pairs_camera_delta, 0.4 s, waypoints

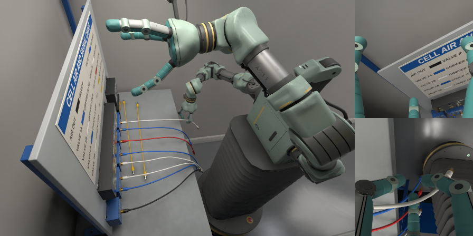R 60 7 1155, -11 73 67, 97 24 -10, 29, tips 0 -23 146, 19 11 146, -19 10 146. L -104 -135 376, -97 21 -6, -20 -73 65, 142, tips 0 82 147, 71 -41 147, -71 -41 147. Base. Camera 1732, 8 -67 -74

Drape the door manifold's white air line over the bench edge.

R: position x=-1 y=+21 z=+15 rotation rx=-5.7 ry=+0.8 rz=-1.1 grip=+31 thumb thumb_x=+0 thumb_y=-11 thumb_z=+0 index index_x=+11 index_y=+6 index_z=+1 middle middle_x=-20 middle_y=+13 middle_z=-1 | L: position x=+0 y=+0 z=+0 rotation rx=+0.1 ry=+0.0 rz=+0.0 | base forward=+0 left=+0 turn_left=+0.0
